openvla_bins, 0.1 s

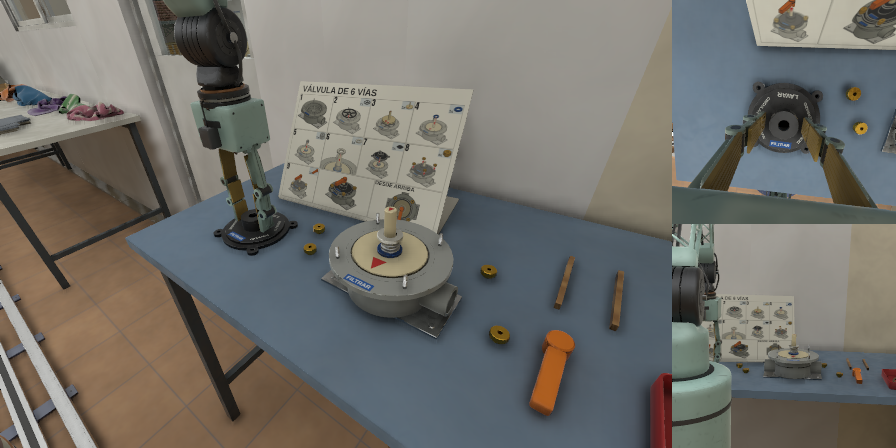R -184 -22 720, 6 84 54, 79 29 -54, 73. Base. Camera 406, -6 -84 -54

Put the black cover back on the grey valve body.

128 128 128 128 128 128 65 128 128 128
